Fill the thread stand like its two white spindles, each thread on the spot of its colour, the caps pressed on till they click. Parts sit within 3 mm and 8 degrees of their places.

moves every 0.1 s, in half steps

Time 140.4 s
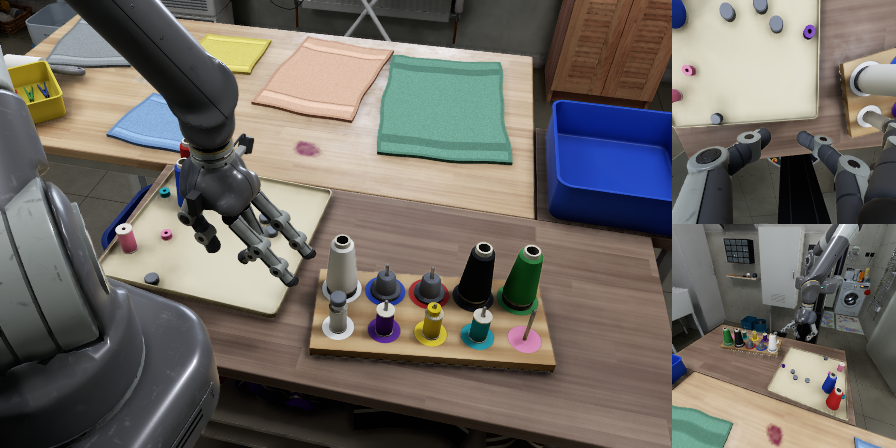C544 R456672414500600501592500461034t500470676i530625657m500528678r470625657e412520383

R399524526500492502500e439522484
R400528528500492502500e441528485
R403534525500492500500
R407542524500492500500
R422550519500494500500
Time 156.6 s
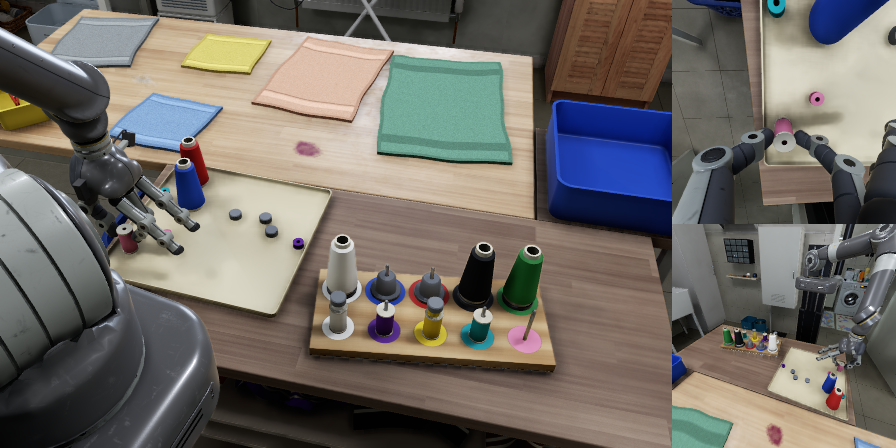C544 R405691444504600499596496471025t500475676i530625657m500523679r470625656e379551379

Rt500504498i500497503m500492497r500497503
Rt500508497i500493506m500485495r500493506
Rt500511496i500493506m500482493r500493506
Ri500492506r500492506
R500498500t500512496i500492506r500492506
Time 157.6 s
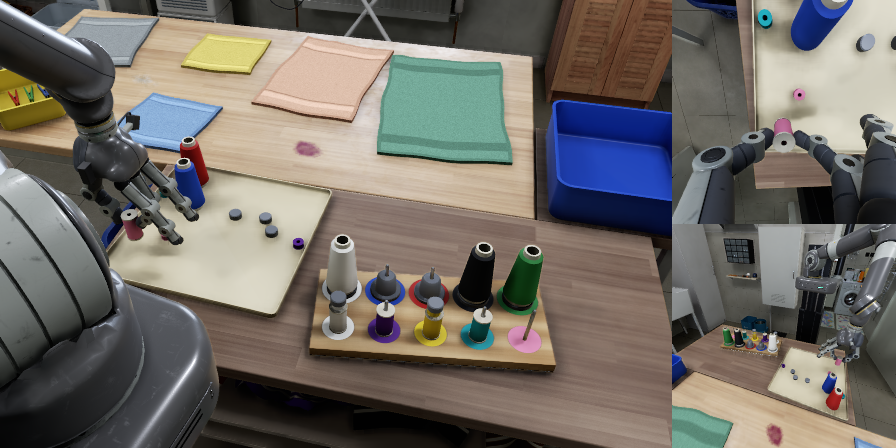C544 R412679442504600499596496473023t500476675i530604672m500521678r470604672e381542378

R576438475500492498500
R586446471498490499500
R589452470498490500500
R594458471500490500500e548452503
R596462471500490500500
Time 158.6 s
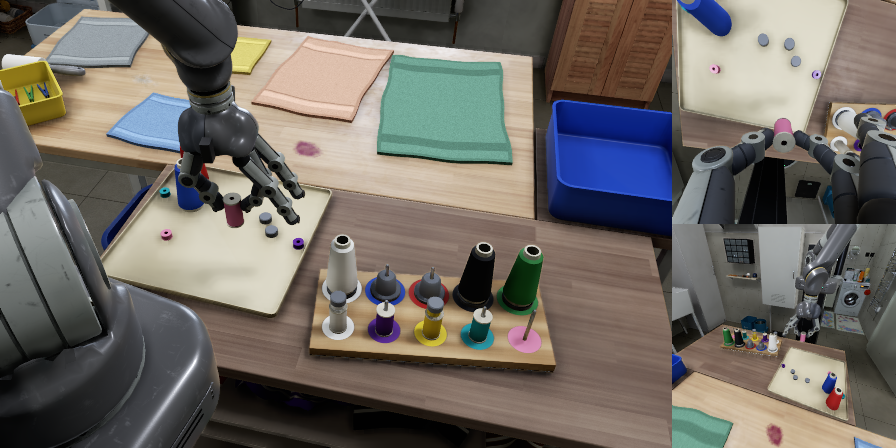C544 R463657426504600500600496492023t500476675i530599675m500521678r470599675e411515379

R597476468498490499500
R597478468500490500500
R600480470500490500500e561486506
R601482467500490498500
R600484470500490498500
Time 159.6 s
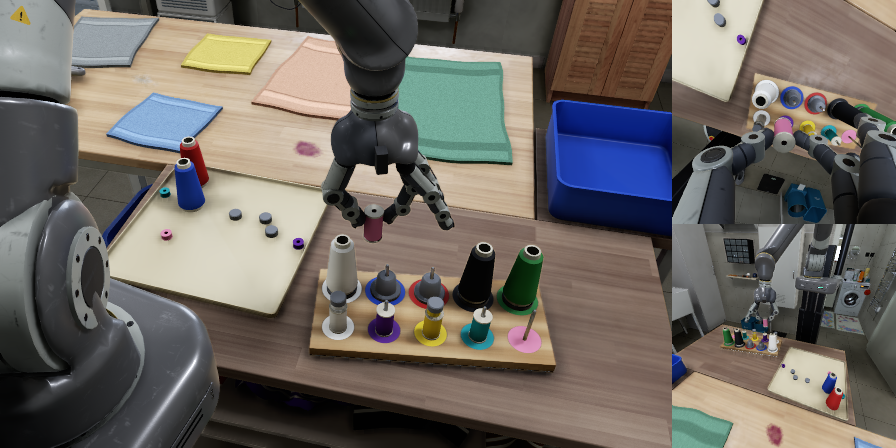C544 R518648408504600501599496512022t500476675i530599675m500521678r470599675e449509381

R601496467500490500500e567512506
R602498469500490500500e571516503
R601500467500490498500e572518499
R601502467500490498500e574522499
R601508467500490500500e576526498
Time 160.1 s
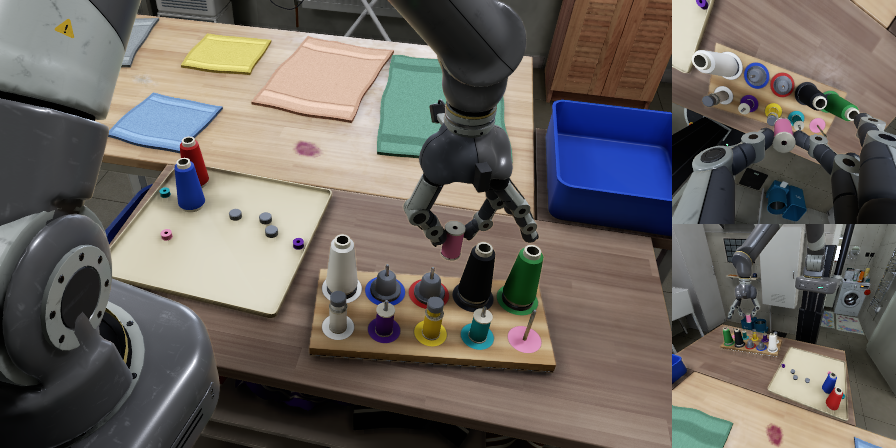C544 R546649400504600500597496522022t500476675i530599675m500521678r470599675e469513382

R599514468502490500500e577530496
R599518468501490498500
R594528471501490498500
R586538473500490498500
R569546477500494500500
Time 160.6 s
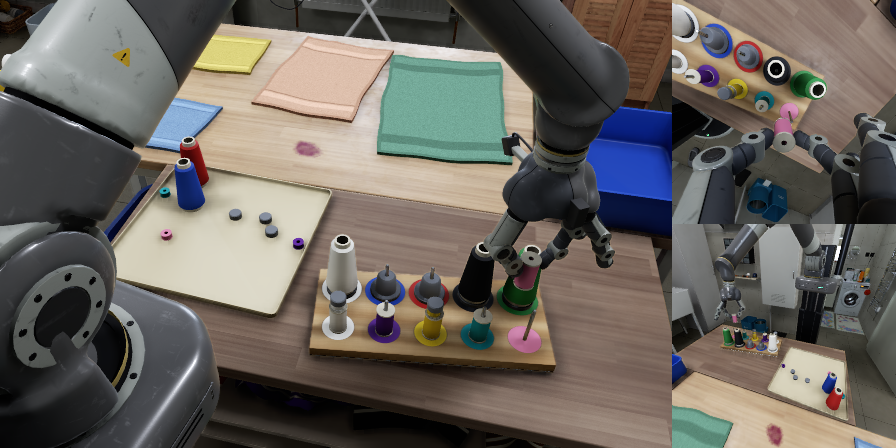C544 R571657392504600501595496531022t500476675i530599675m500521678r470599675e490524381

R546548485502496500500
R523540492
R508526498
R500514502
R500504500500500498500
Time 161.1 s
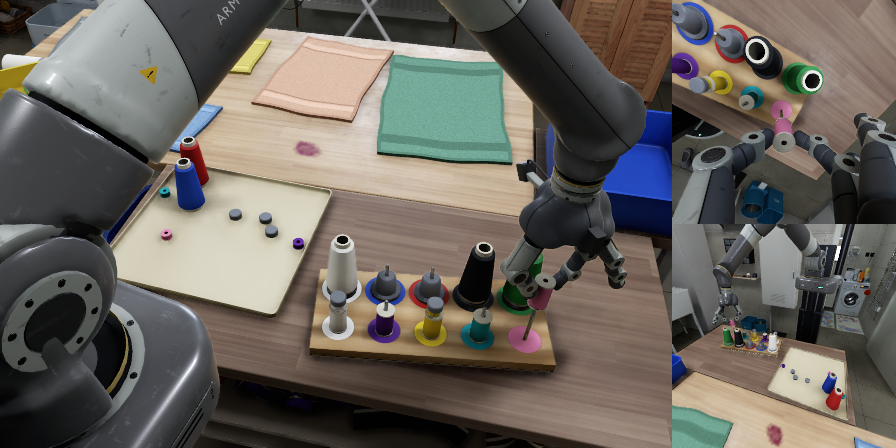C544 R576665390504600502594496532022t500476675i530599675m500521678r470599675e498532380

hold
hold
R498510500
R498518499
R498516499
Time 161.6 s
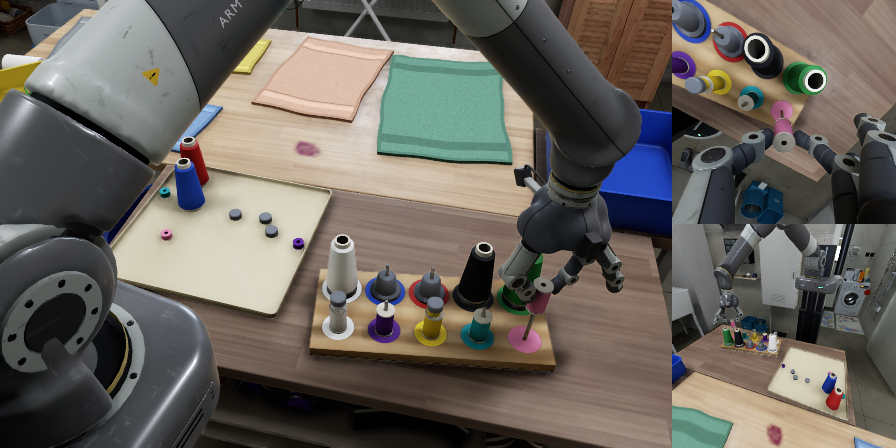C544 R576667390504600501594495532022t500476675i530599675m500521678r470599675e499533381

R500510500
R500510500
R500514500
R500522500
R500534500
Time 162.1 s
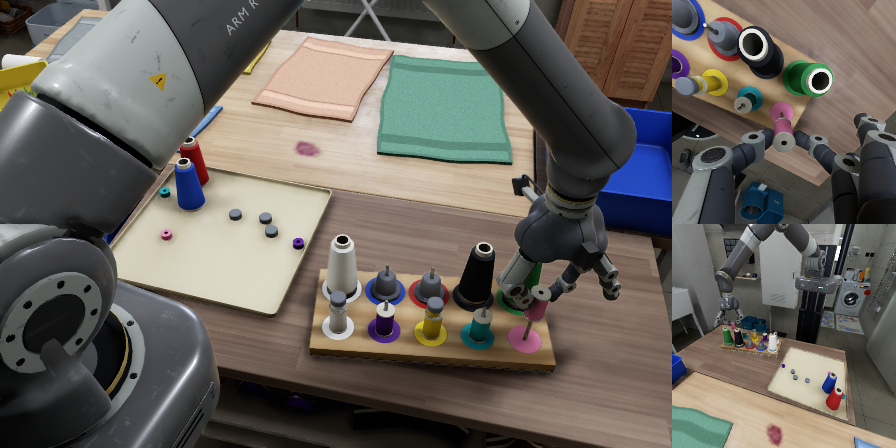C544 R576672390504600501595495532022t500476675i530599675m500521678r470599675e500535381

R500546500
R500552500e514536509
R500548500e513536509
R500540500
R500530500
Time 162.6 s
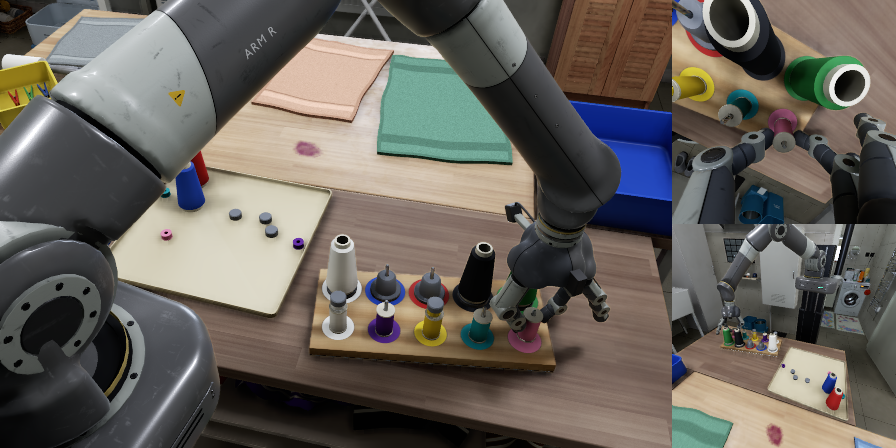C544 R576684390504600501595496532022t500476675i530599675m500521678r470599675e504544383

R498520500
hold
R500500500
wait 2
Rt500506498m500491497
Rt500501500m500499500
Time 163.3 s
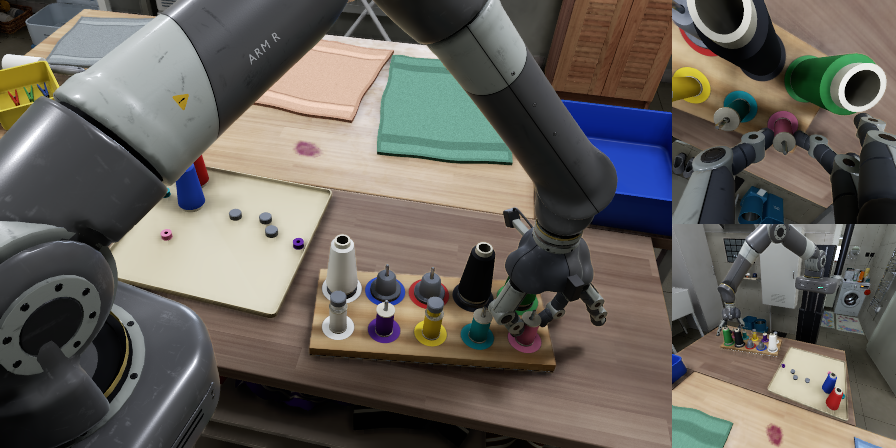C544 R576686390504600501594495532023t500476675i530599675m500522678r470599675e505546383

Rt500498500m500501500
Rt500497500m500502500
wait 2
Ri500503498m500501500r500503498
Ri500514492m500502500r500514491
R498492500t500495500i500519487m500506500r500519488
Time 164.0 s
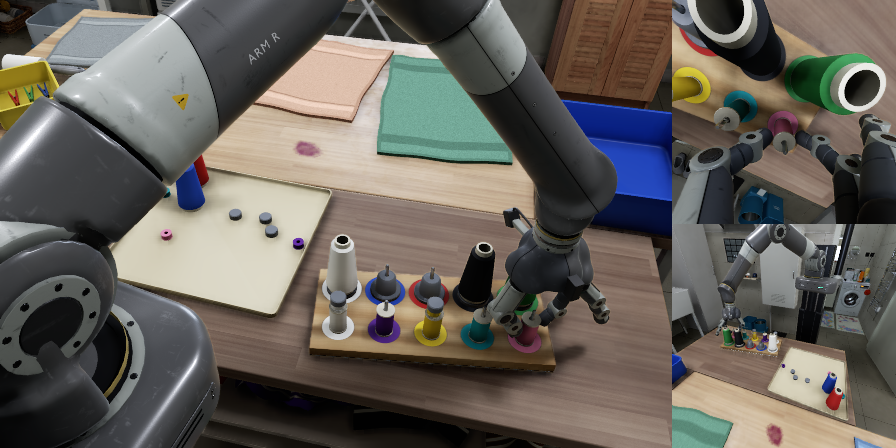C544 R576686390504600501594495532030t500472676i530609670m500526678r470608670e505546383

R498476500i500516488r500516489
R489454505i500510492r500511491
R476436510r500507494
R457428517500498502500t500501500i500509492m500497499r500505495
R436432526t500506499i500504497m500491498r500500501
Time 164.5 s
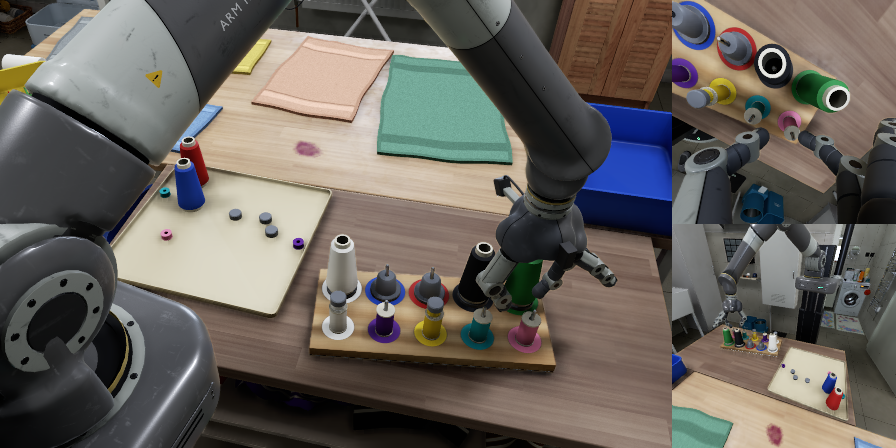C544 R569671393504600502594495533037t500469676i530621660m500529678r470623658e497534382

R421442531t500501500i500504497m500499500r500502499
R412454536t500505499i500502498m500494499r500499501
R406466537499498502500t500501501i500502498m500500501r500502499e421462515
R406474537t500503499i500500499m500495499r500499501e423468514
R405480540t500499501i500503497m500501501r500502499
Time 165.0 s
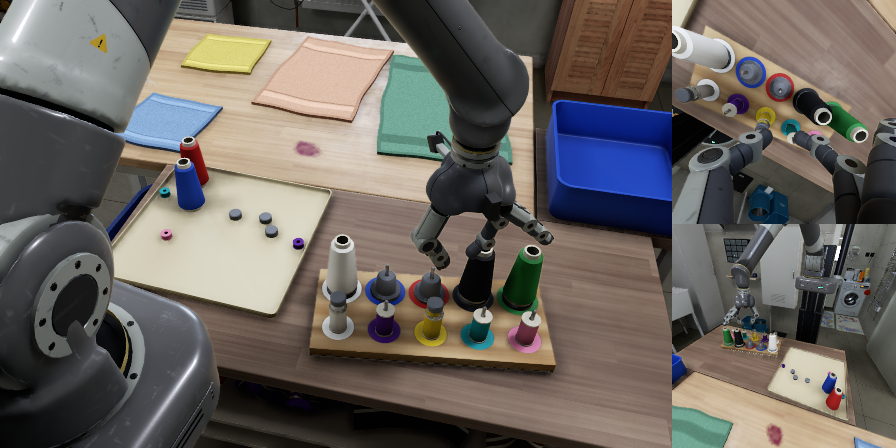C544 R544660403504600502594496534027t500473675i530621661m500523677r470624658e477520385

R403486540499500502500t500500501i500505496m500502501
R401492540499498502500i500503497
R403496540499498502500i500503497
R403498540
R403500540499498502500
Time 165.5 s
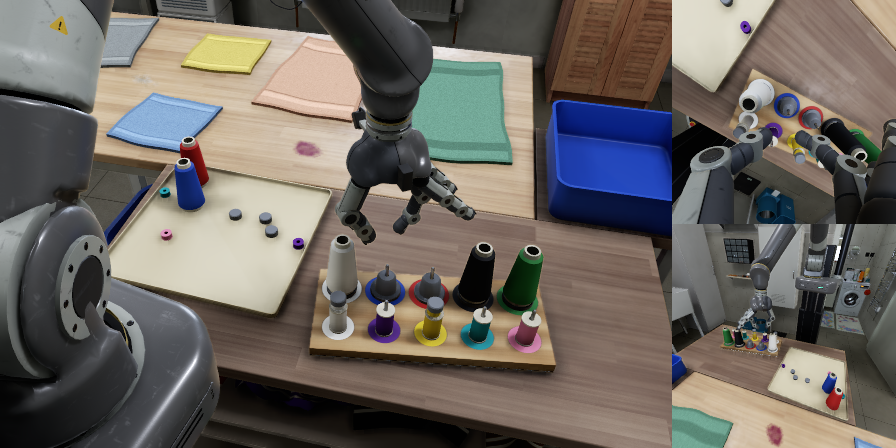C544 R517658414503600501594497535030t500472676i530624657m500525678r470623658e458515386

R400504539r500502498
R403506540
R403508540e433504506
R403510540500498502500e433508506
R402512538
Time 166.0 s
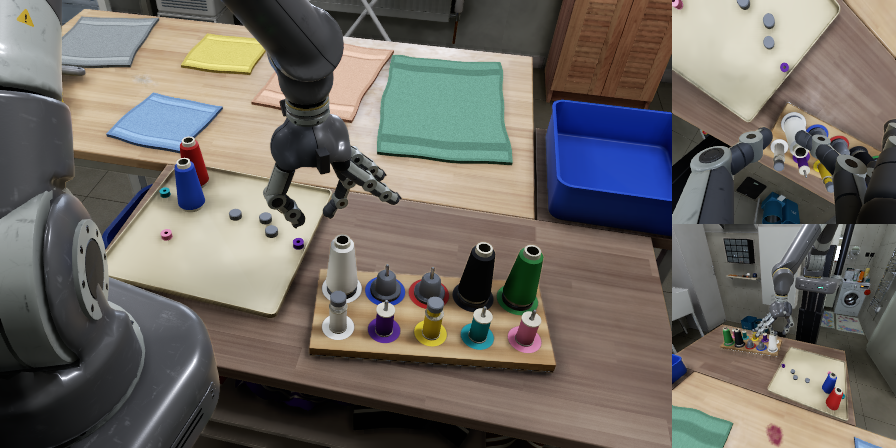C544 R490660425502600501593498536030t500472676i530625657m500525678r470623659e440515387

R404514538499498502500
R405518540
R403520540500498502500
R402522538
R406522537
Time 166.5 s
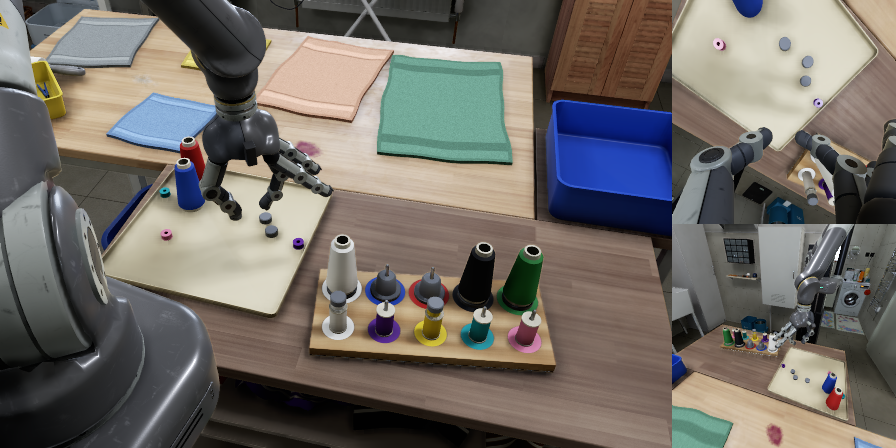C544 R463666435501600500593499537030t500472676i530625657m500525678r470623659e424519388

R407524539500498502500
R407528539
R407532539e441540504
R408536537
R410540534500498502500
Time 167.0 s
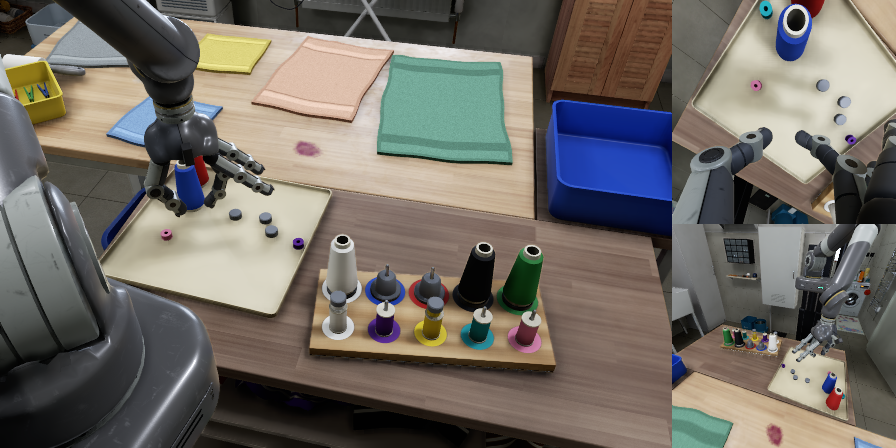C544 R437675445500600500592500538030t500472676i530625657m500525678r470623659e408529389

R414546535
R425552530
R440556525
R461550516
R483540506
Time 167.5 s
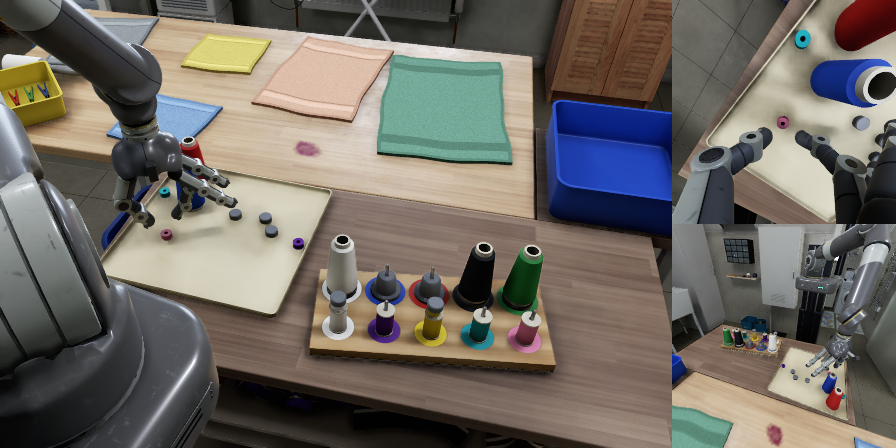C544 R421688452500600500592500539030t500472676i530625657m500525678r470623659e399543392

R496526501500498502500
hold
hold
R500498500
hold
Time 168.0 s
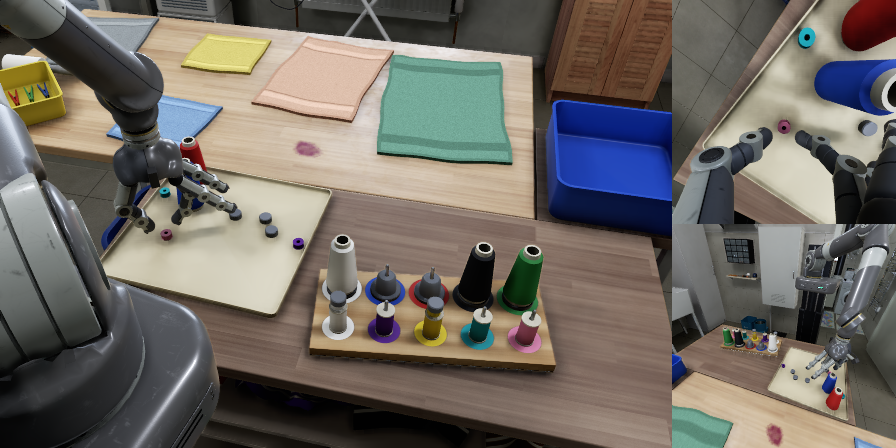C544 R421691452499600500592501539030t500472676i530625657m500525678r470623659e400546393

R500504500
R500512500
R500520500
R502526500
R501526498t500506500m500495500r500502498
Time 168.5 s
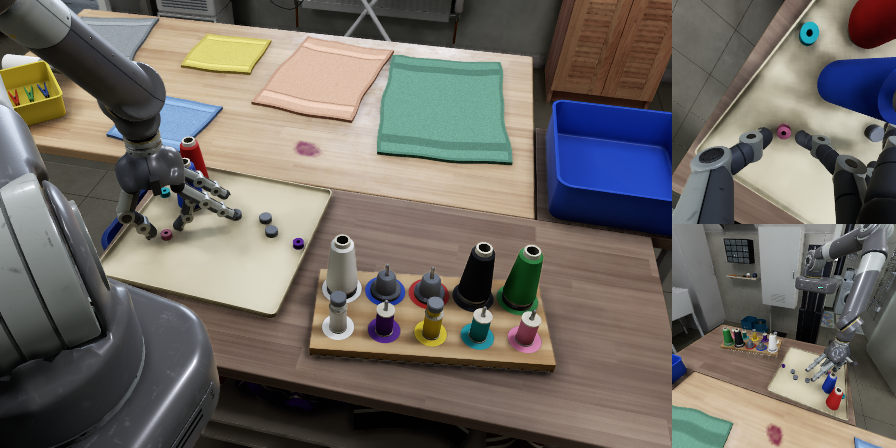C544 R421696452499600499592501539029t500472676i530625657m500525678r470623659e400549394

R500518500
R500510500t500506500m500494500
Rt500506500m500494500
Rt500506500m500495500
Rt500502499m500498499
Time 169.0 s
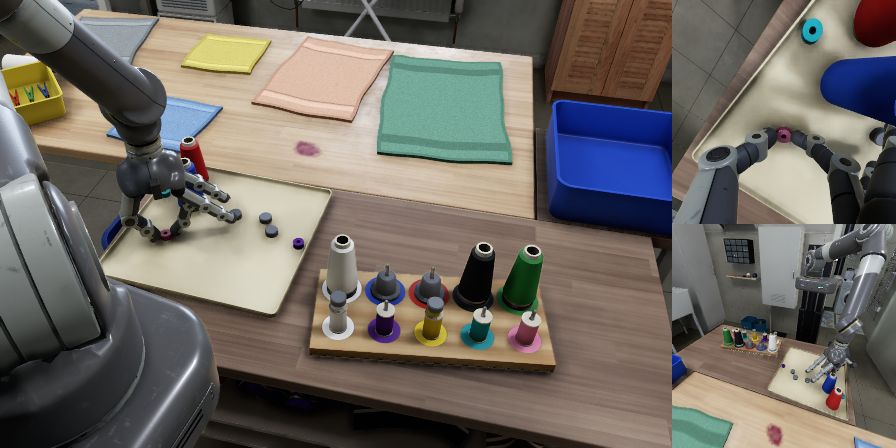C544 R420697452499600500592501539017t500479677i530625657m500519679r470622659e400550395

Rt500504498i500496503m500493497r500500499
Rt500505498i500493506r500496503
Rt500506498i500492506m500492497r500495504
Ri500492506r500497503
Ri500492506m500493498r500499501
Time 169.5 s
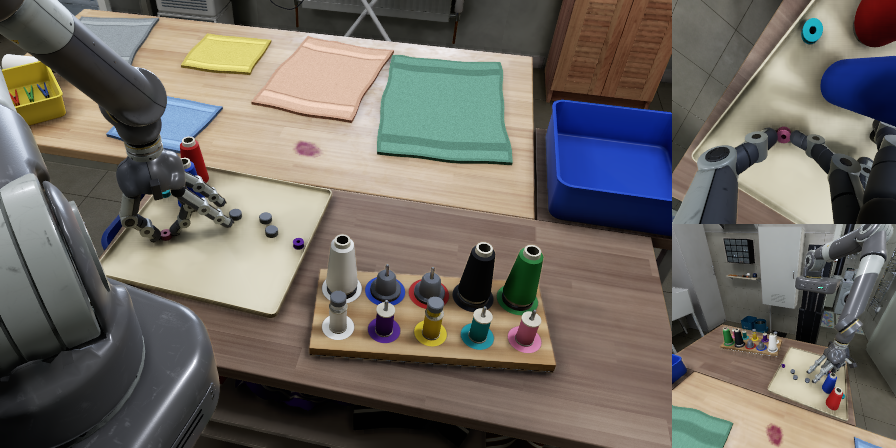C544 R420697452499600500592501539016t500479676i530615664m500518678r470614666e401550395

Ri500492505
Ri500492505r500499501
R504494499i500492505
R504480499
R511460495e492472485
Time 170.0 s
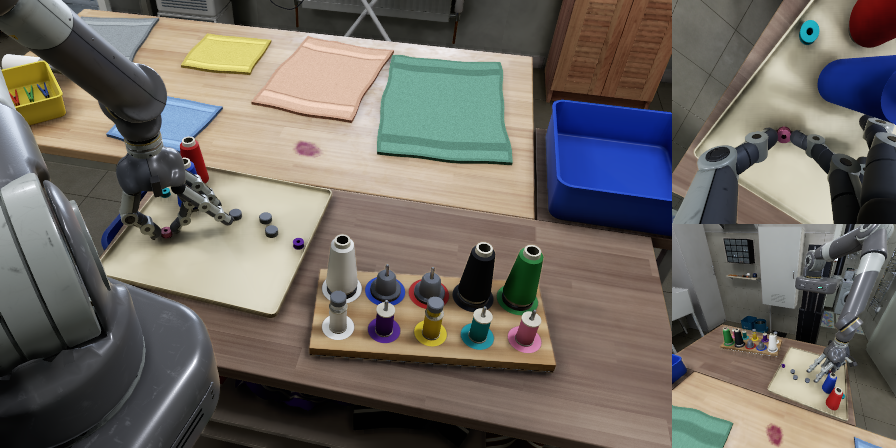C544 R421694452499600500592501539016t500479676i530604672m500518678r470613667e401549395

R526440490e502452481
R545430481
R566430474
R581438468
R586446465500498500500
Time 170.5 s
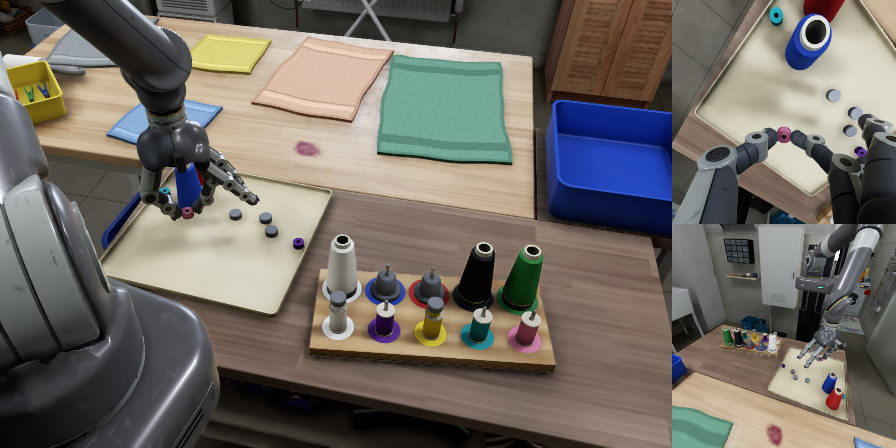C544 R437677446499600501592501540016t500480676i530603672m500519678r470613667e407533390

R590454464
R592458463
R592462463498498499500
R594466463
R594470463e550474494
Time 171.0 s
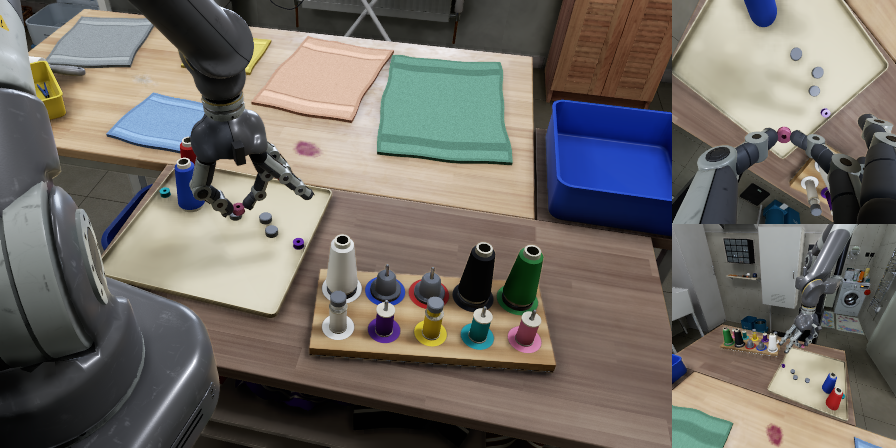C544 R463666435500600500591500541016t500480676i530603672m500519678r470613667e423520388

R595472460e552478496
R597476460e554480495
R598478462500498500500e558482494
R598478462
R597480460
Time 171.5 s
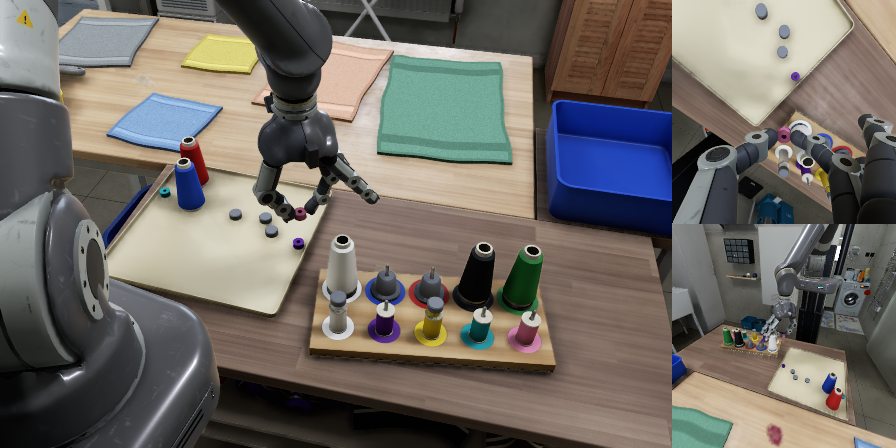C544 R489659425499600500591501542016t500480676i530603672m500519678r470613667e439514386

R597484460
R598484462498498499500
R600486461
R599490460
R599492460
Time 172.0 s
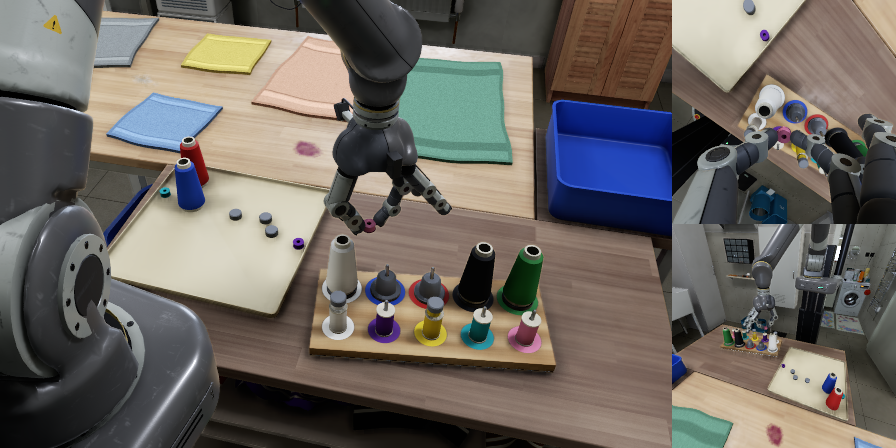C544 R517656414499600499590501543016t500480676i530603672m500519678r470613667e456513385

R599492460e561510496
R597496460502498500500e561514498
R597500460
R599502460
R600504461500498498500
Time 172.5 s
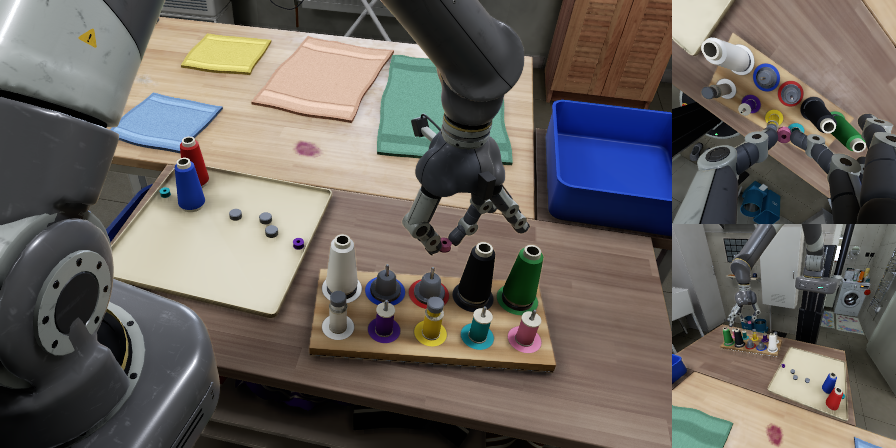C544 R544655403499600500590501544016t500480676i530603672m500519678r470613667e474517383

R598510462
R598516462
R595526460
R592536461
R575544470500498500500
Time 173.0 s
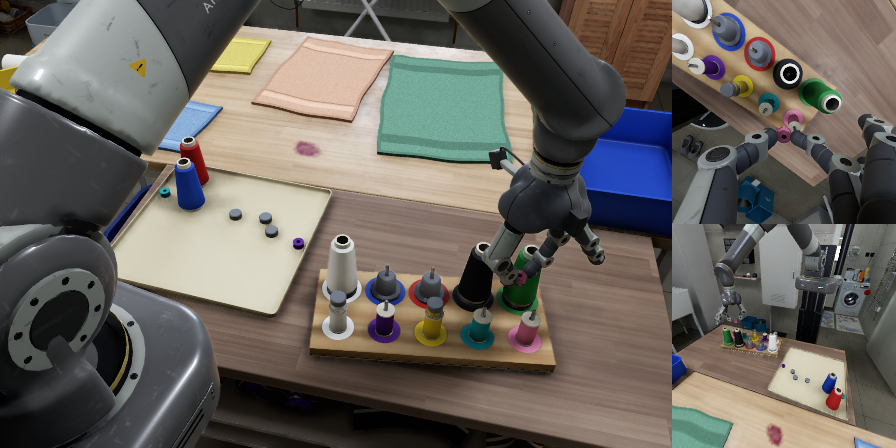C544 R570662392499600499589501545016t500480676i530603672m500519678r470613667e494528381

R554550479e549552498
R532548488e533544502
R513536495501500498500e519526502
R503520497e507512502
R500508500e500504502
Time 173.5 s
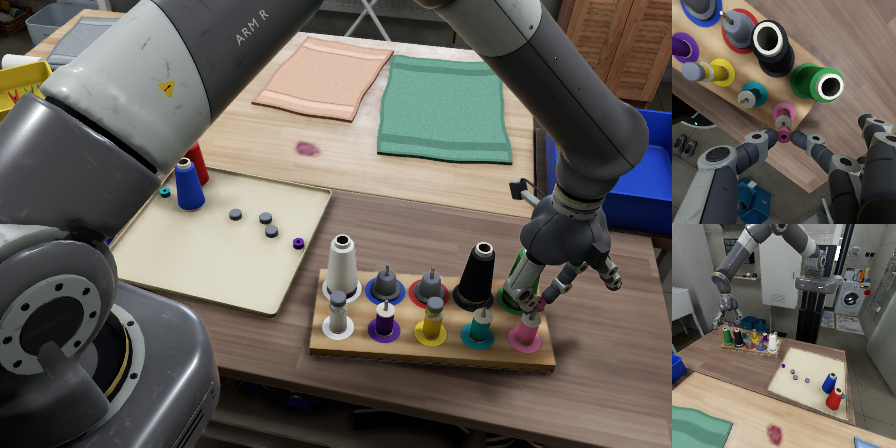C544 R576672390499600500589501546016t500480676i530603672m500519678r470613667e503538381

hold
hold
hold
R498504500
R498510500
R498510499
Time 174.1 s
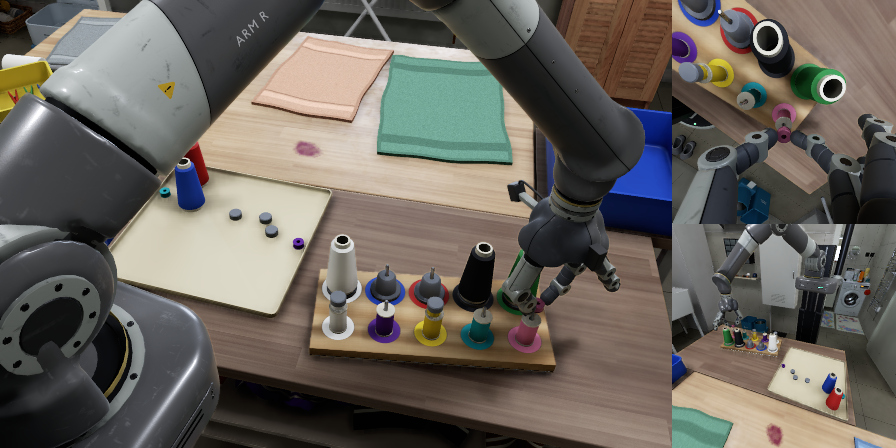C544 R576673390500600500589500546016t500480676i530603672m500519678r470613667e503539381

R500508500
R500508500
R500508500
R500510500
R500514500
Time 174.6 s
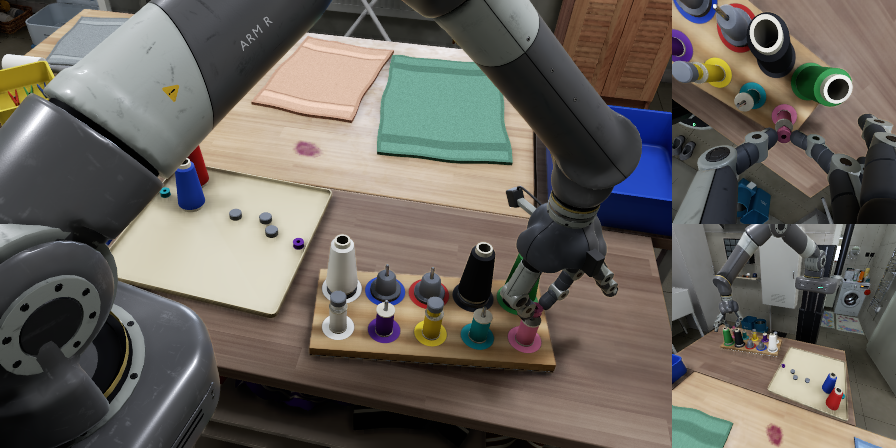C544 R576676390500600500589500546016t500480676i530603672m500519678r470613667e504540381

R500516500
R500516500
R500512500
R500508500
hold
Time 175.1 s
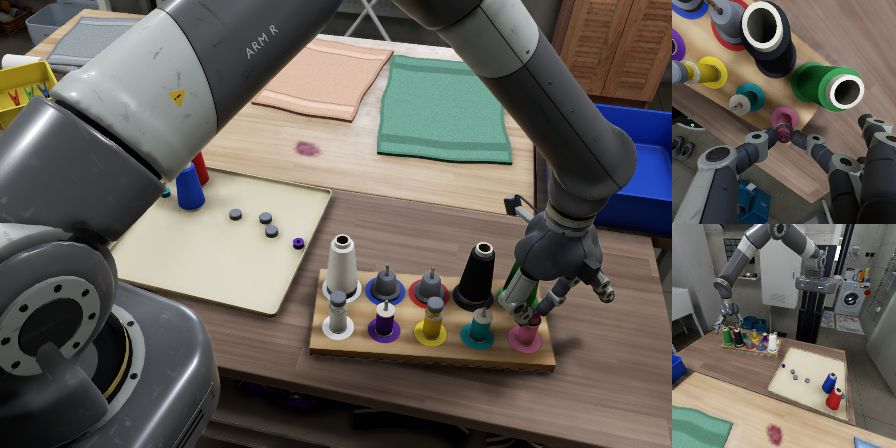C544 R576679390500600500589500546016t500480676i530603672m500519678r470613667e505543381

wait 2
Rt500504499m500494498
Rt500501500m500498500
Rt500499500m500501500
Rt500498500m500502500
Rt500497500m500503500
hold
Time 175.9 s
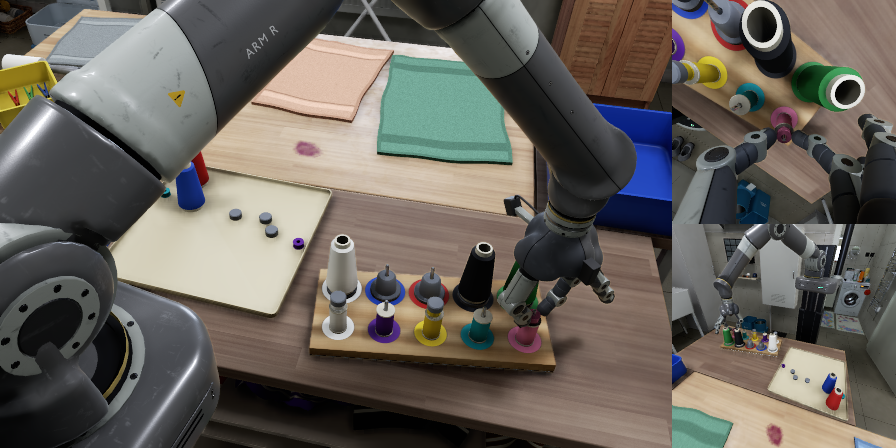C544 R576679390500600500589500546020t500477676i530603672m500521679r470613667e505542381

Ri500504498r500502498
Ri500512492r500507495
R500496500t500497499i500515489m500502499r500509493
R498482500t500496499i500514490m500503499r500508493
R493466504500498500500i500509493r500505495
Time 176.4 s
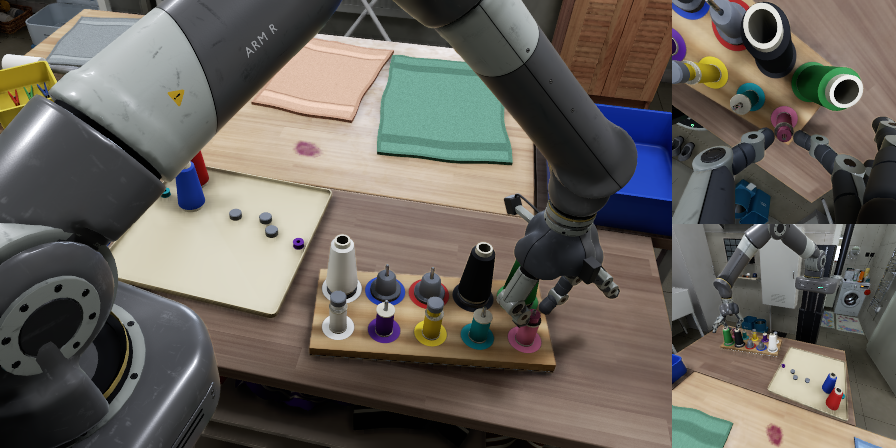C544 R576678390500600500589500546026t500474676i530618662m500524678r470621661e504541381

R479446513500494500500t500498500i500506495m500502500r500504497
R461436524500492500500
R441436537500486500500i500503498
R426446545499482502500
R416460551499480502500
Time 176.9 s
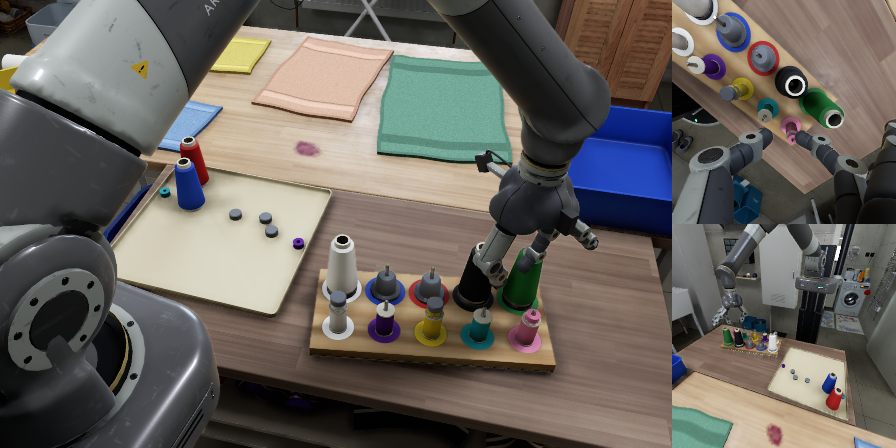C544 R564662398500600500584500555030t500472676i530625656m500525678r470624657e492527381

R412472554498480500500e433464514
R411482557500478500500e434472516
R409488557500478500500
R409496557499478502500
R411500557499478502500
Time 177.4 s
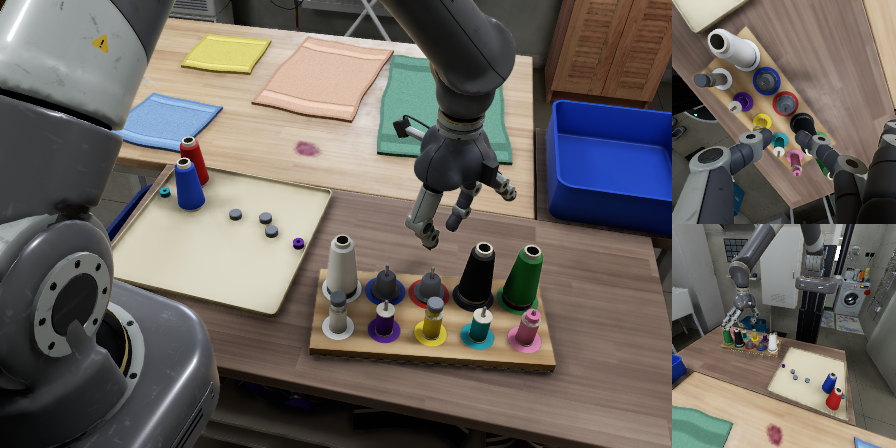C544 R539658413500600500571500571030t500472676i530625657m500525678r470624657e475519384

R409506557500478500500
R409510557500478500500
R410518555500480500500
R412524554500480502500
R412528554500478502500
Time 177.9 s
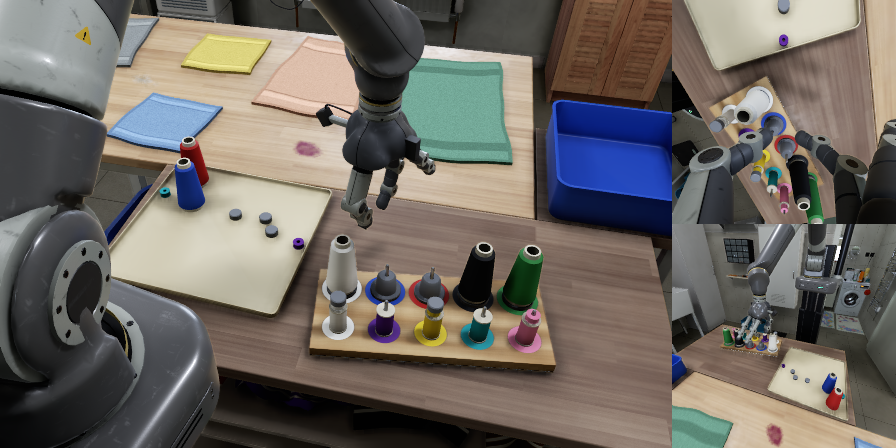C544 R514661428500600500555500583030t500472676i530625657m500525678r470624657e462519388

R414532554500480500500e455522525
R416540551500480500500e453528528
R420548550500480500500
R427558546500482500500
R436568540502484500500
